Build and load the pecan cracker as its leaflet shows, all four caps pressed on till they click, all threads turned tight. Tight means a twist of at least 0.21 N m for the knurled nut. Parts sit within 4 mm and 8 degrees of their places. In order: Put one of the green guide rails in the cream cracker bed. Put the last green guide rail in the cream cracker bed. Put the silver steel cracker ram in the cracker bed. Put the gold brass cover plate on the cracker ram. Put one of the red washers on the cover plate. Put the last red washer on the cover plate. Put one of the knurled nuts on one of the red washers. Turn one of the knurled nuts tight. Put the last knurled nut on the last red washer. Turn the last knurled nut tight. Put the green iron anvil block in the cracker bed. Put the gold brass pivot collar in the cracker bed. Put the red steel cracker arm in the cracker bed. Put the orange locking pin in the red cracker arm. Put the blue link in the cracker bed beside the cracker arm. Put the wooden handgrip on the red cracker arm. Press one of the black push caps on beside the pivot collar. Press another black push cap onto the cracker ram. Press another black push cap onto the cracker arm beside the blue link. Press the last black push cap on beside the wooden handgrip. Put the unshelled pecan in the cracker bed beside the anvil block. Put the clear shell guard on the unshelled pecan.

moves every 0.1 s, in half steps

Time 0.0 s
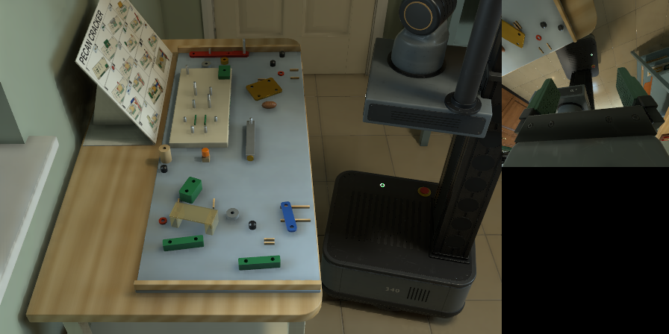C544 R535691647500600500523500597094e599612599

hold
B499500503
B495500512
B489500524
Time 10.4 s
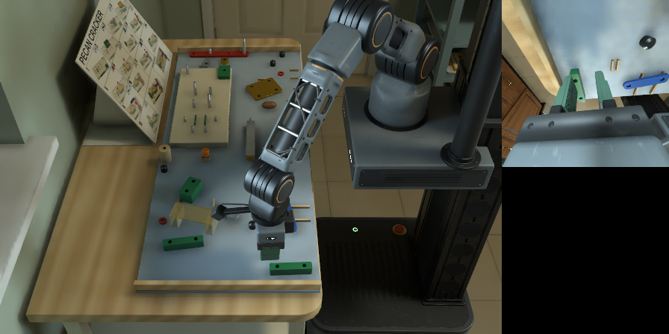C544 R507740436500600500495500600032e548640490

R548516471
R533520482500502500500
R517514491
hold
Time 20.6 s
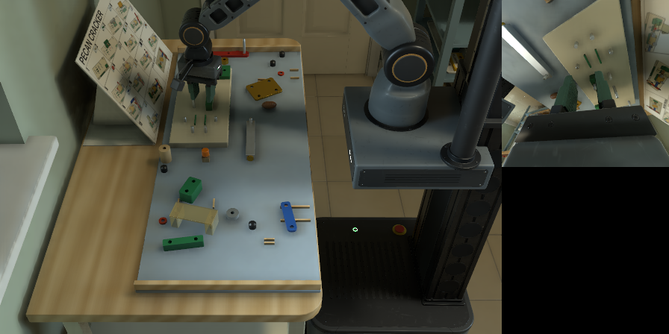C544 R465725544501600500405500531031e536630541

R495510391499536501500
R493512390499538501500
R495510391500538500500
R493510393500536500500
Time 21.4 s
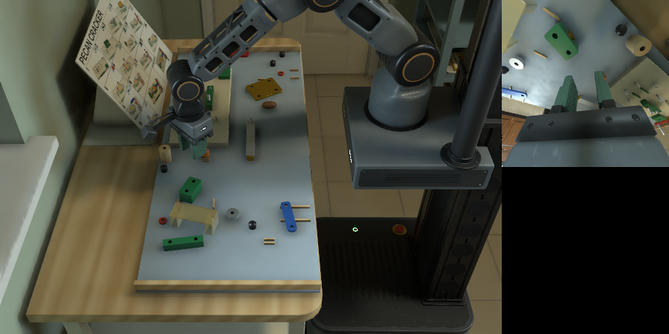C544 R463730499500600501435500576031e532636521

R493510393499536499500
R493512393500536500500
R495510391500536500500
R495510391499536501500
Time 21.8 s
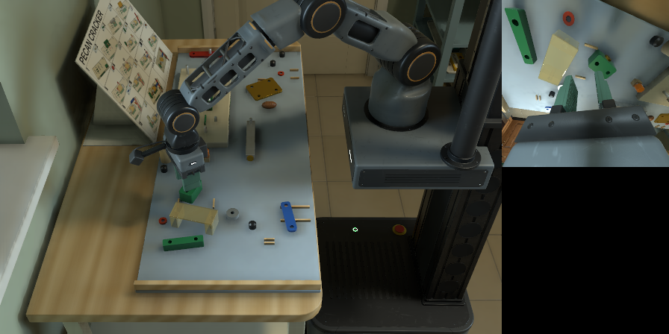C544 R461732476500600500457500590031e529643510

R493512393499536501500
R492518394500536500500
R492528405500532500500
R494538421499528501500
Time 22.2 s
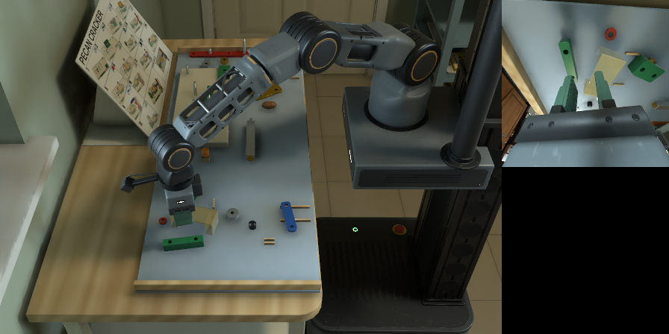C544 R460737455500600501480499598031e527657499

R497544451499518501500
R499542475499508501500
R498528493
hold
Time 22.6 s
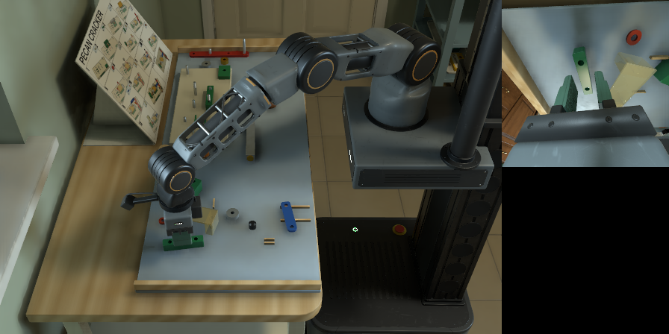C544 R459744449500600500486500599031e525666495

R500500500499500499500
hold
hold
R500506500500502500500
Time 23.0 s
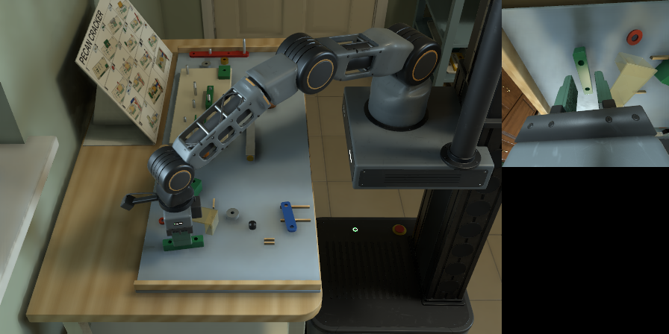C544 R459744449500600500486500599031e525666495

R500512500
R500520500
R499522499
R499520499
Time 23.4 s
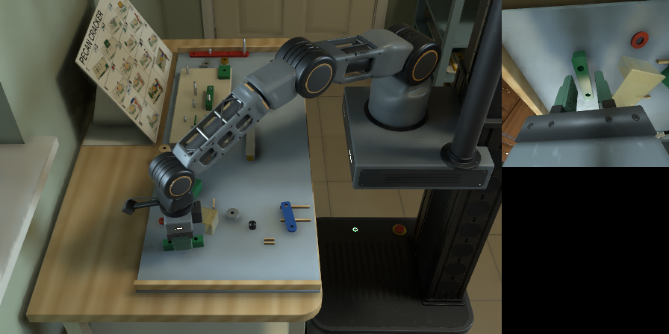C544 R459748449500600500487500599031e524668494

R500516500
hold
hold
R500500500
R500500500500500500469
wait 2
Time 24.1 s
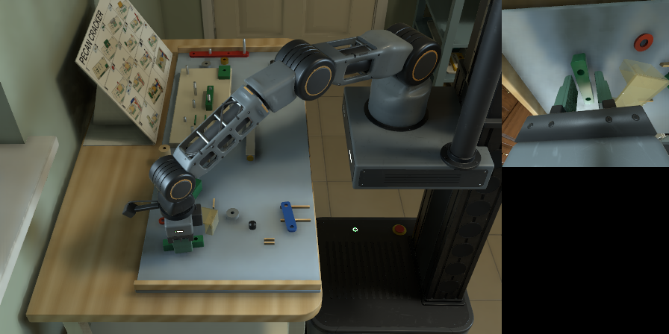C544 R459749449500600500487500599031e524669494

hold
hold
hold
hold
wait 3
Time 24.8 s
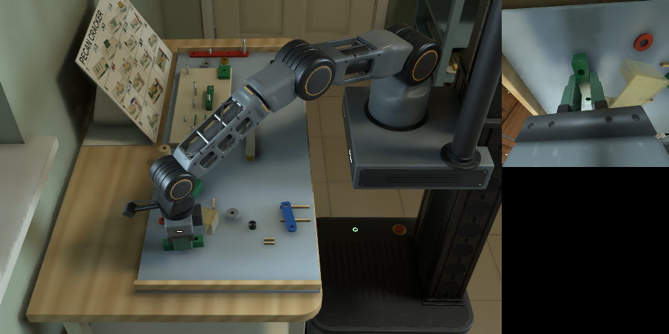C544 R459749449500600500487500599017e524669494

R500480500
R500456503
R499430513500496500500
R498422528500490500500
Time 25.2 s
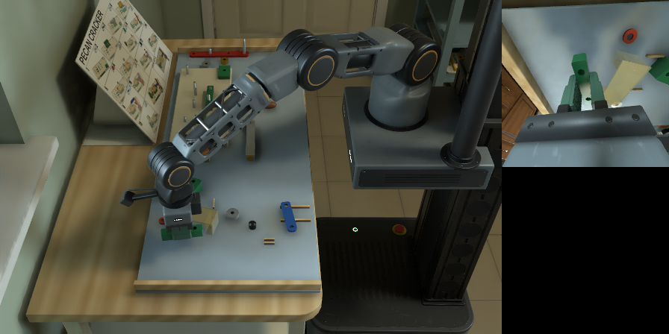C544 R459739451500600500485500599017e525664495

R498436561500480500500
R498458591500470500500
R498478608500464500500
R497488609500464500500
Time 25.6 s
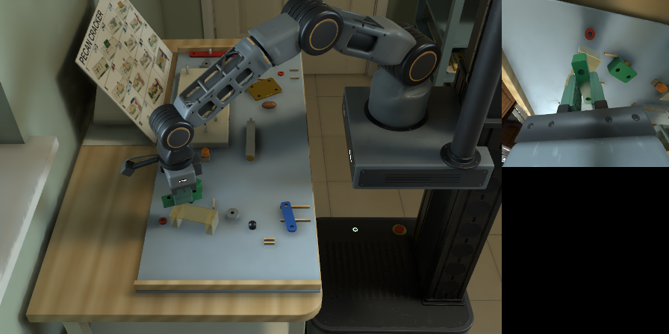C544 R459732470500600499464501593017e527650505

R498494610501462499500
R497496612501462499500
R497496612500462500500
R497494612500464500500
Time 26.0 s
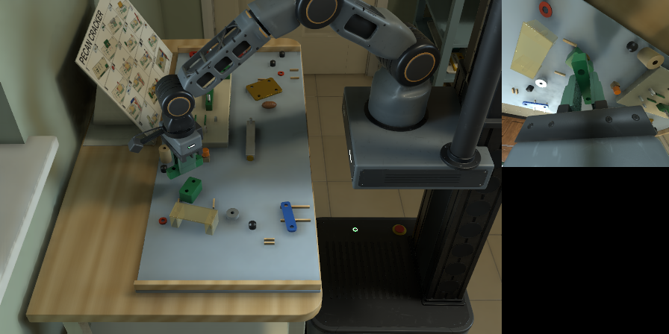C544 R458731493500600499440501580017e528642516

R497494612500464500500
R497494609501462501500
R497494609501462501500
R498494610501462499500
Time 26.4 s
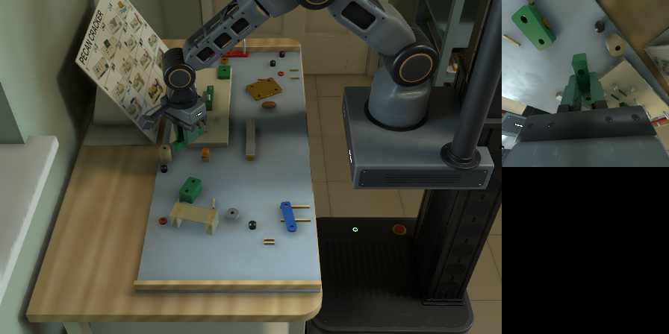C544 R458730516500600500421500561017e529637527

R497494612501462499500
R497496612500462500500
R497496609501462501500
R497496609501464501500
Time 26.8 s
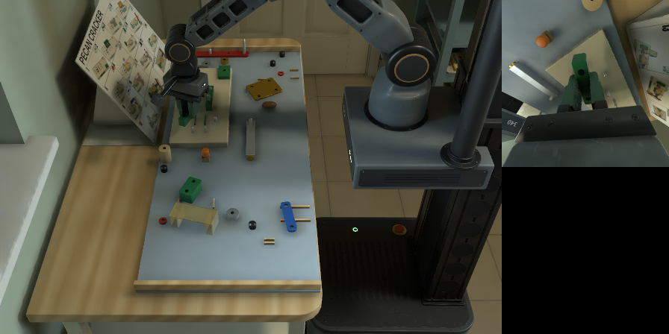C544 R457730540500600500407500536017e529636537

R497494609500464500500
R497494609500462500500
R497498603500464500500
R498504593500468500500
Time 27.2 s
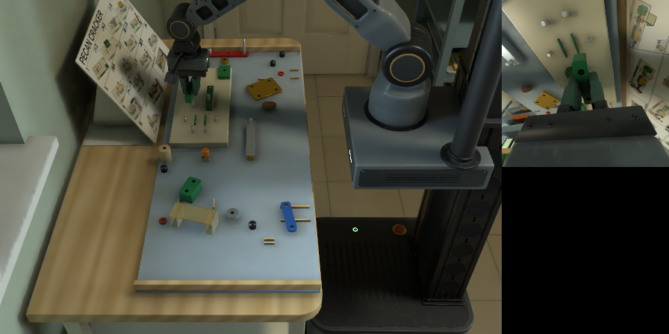C544 R457729562500600499401500511017e529637547

R500510574501476501500
R500514550501484501500
R499510524
R499502507500496500500
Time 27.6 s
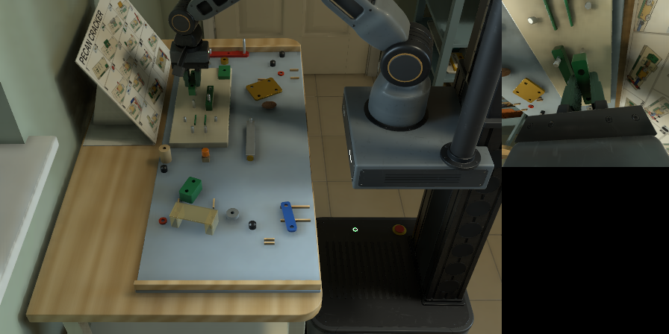C544 R457731571500600500400500501017e528640552

hold
hold
hold
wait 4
R500502500501502499500
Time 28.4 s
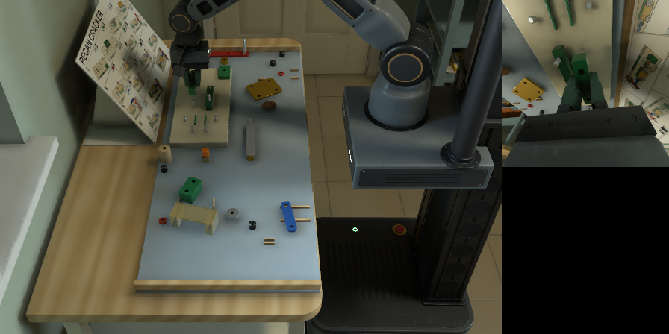C544 R457731571500600500400500500017e528640552

R499506499504502498500
R499510499
R500512500
R500520500
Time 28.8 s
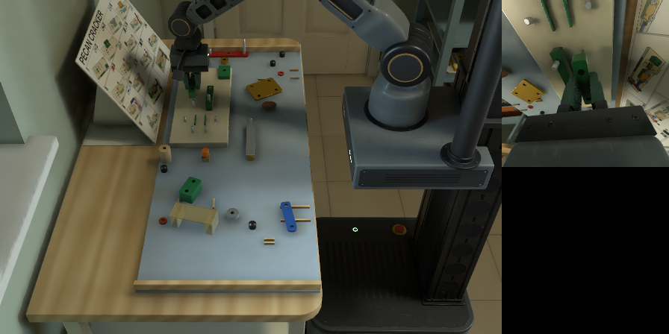C544 R457734571501600502400501501017e527641552

R500526500
R500528500
R501528501
R500528500
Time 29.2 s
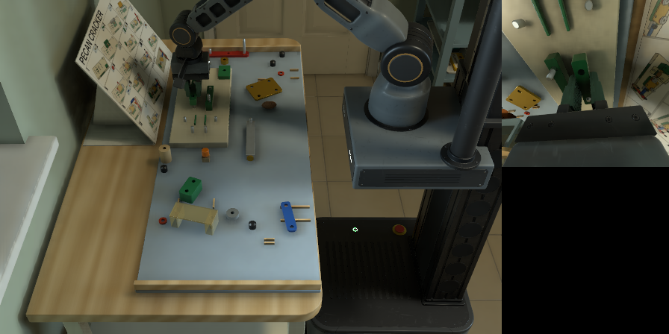C544 R457740571500600502400500501017e525643553

R500528500
R500522500
R500512500
hold
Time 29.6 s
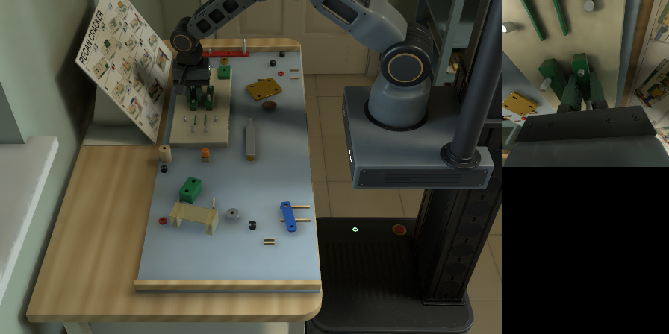C544 R457744571500600501400500501017e523646553

hold
R500502500500500500510
R500502500500500500509
hold
hold
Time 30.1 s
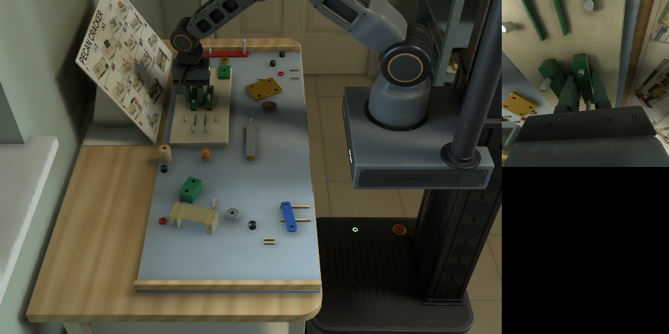C544 R457745571500600501400500501027e523646553

hold
hold
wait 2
R500480500
R501458501500500500510
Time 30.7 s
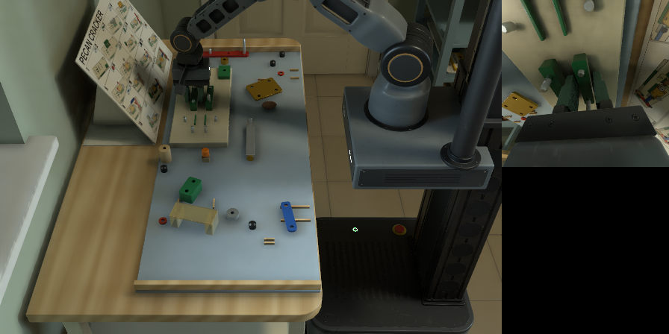C544 R457743571500600501400500501026e524645553

R504434498
R512426492
R539440476
R569466458
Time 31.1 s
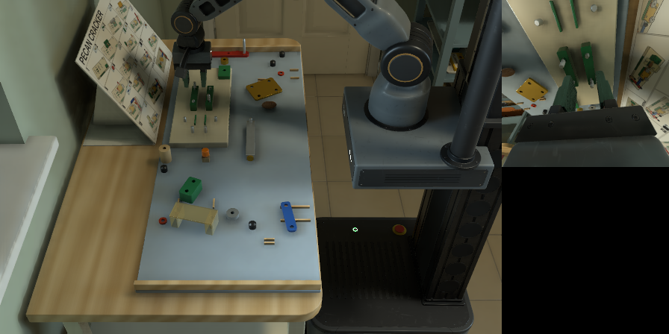C544 R460730569500600501400500501036e530636551

R587492447
R591510446
R591520446499500499500
R589524446
